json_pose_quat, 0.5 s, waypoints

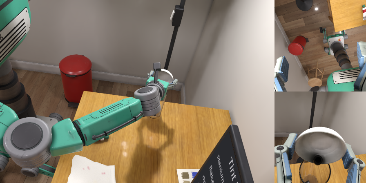R 689 8 194, 25 92 -32, 97 -26 -1, 83. L 481 161 510, 0 0 -100, 0 -100 0, 116. Base. Camera 609 -657 769, -1 70 -71, 99 13 11
{"right": {"position": [0.689, 0.008, 0.194], "rotation": [0.356, -0.646, -0.492, -0.462], "gripper": 0.083}, "left": {"position": [0.481, 0.161, 0.510], "rotation": [0.000, -1.000, 0.000, 0.001], "gripper": 0.116}, "base": [0.000, 0.000, 0.000]}

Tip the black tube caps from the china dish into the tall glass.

{"right": {"position": [0.686, -0.002, 0.196], "rotation": [0.414, -0.585, -0.448, -0.535], "gripper": 0.073}, "left": {"rotation": [0.001, -1.000, 0.000, 0.000]}}
